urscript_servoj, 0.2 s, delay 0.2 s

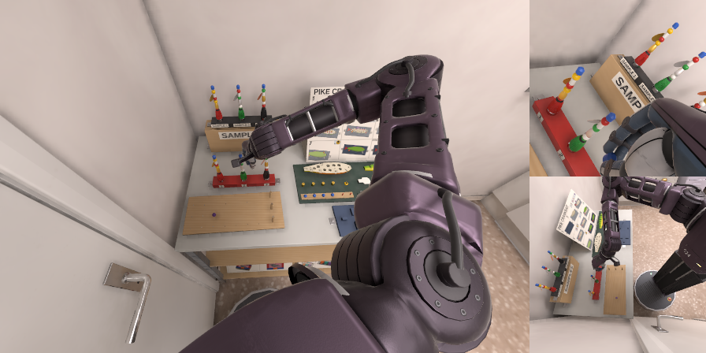R joints 101 61 -126 125 38 -61 94, 464 -229 192, 0 1 -100, 98 -19 0, 6, tips 13 30 105, 20 48 105, 5 49 105, -8 34 52, -18 34 47. Torso joints 807. Base. Head -34 54. Camera 111 -45 668, 49 -33 -81, -56 -83 0
servoj([1.7700, 1.0671, -2.2065, 2.1786, 0.6576, -1.0726, 1.6452])
rq_move(237)
set_thumb([0.013, 0.030, 0.105])
set_index([0.020, 0.048, 0.105])
set_middle([0.005, 0.049, 0.105])
set_ring([-0.008, 0.034, 0.052])
set_little([-0.018, 0.034, 0.047])
set_torso([0.807])
set_base([0.000, 0.000, 0.0000])
set_head([-0.5924, 0.9425])

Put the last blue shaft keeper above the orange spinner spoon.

servoj([1.7491, 1.2260, -2.1350, 2.0093, 0.7730, -0.9058, 1.3132])
rq_move(255)
set_thumb([0.013, 0.036, 0.103])
set_index([0.019, 0.046, 0.105])
set_middle([0.005, 0.046, 0.104])
set_little([-0.017, 0.034, 0.047])
set_base([0.000, 0.000, 0.0001])
